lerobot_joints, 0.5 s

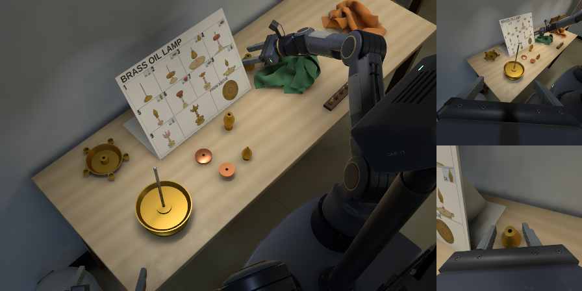R joints 39 59 5 58 54 42 70, 681 -444 59, 74 39 -54, 47 -88 0, 56. L joints 40 -10 -24 108 40 89 59, 286 386 337, 58 -61 -54, -72 -69 0, 110. Torso joints 498. Base. Camera -48 428 1199, 39 -39 -84, -70 -71 0
{"right_j1.pos": 39.2, "right_j2.pos": 59.3, "right_j3.pos": 5.1, "right_j4.pos": 57.9, "right_j5.pos": 54.1, "right_j6.pos": 41.7, "right_j7.pos": 69.8, "right_grip.pos": 51, "left_j1.pos": 40.4, "left_j2.pos": -10.0, "left_j3.pos": -23.7, "left_j4.pos": 107.5, "left_j5.pos": 39.9, "left_j6.pos": 88.9, "left_j7.pos": 59.5, "left_grip.pos": 100, "t1.pos": 498.1, "forward.pos": 0.0, "left.pos": 0.0, "turn_left.pos": 0.0}

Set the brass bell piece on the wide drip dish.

{"right_j1.pos": 39.2, "right_j2.pos": 59.3, "right_j3.pos": 5.3, "right_j4.pos": 58.0, "right_j5.pos": 54.2, "right_j6.pos": 41.4, "right_j7.pos": 69.4, "right_grip.pos": 5, "left_j1.pos": 40.4, "left_j2.pos": -10.0, "left_j3.pos": -23.7, "left_j4.pos": 107.5, "left_j5.pos": 39.9, "left_j6.pos": 88.9, "left_j7.pos": 59.4, "left_grip.pos": 100, "t1.pos": 498.1, "forward.pos": 0.0, "left.pos": 0.1, "turn_left.pos": 0.0}
